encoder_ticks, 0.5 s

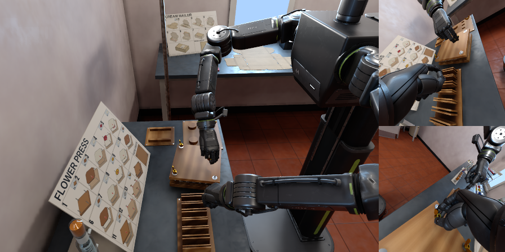R joints 81 12 -112 85 105 -33 -35, 438 98 102, -1 -1 -100, -11 99 -1, 5, tips 12 29 104, 20 47 106, 6 47 105, -9 36 47, -18 35 43. L joints 91 74 -121 103 115 -30 -50, 454 310 122, 0 0 -100, -54 84 0, 0, tips 28 -66 79, 24 -93 101, 4 -33 54, -8 -32 50, -18 -31 46. Torso joints 762. Base. Camera 564 720 736, -6 -79 -61, -100 7 0
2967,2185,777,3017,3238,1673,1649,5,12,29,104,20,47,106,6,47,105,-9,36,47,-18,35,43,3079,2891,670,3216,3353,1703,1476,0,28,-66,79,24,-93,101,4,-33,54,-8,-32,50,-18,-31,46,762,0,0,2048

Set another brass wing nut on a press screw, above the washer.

2954,2089,746,2953,3171,1729,1781,0,13,41,100,19,40,103,5,42,102,-9,36,47,-18,34,43,3080,2891,670,3217,3352,1703,1478,0,28,-66,79,24,-93,101,5,-33,54,-8,-31,50,-18,-31,47,762,0,0,2048
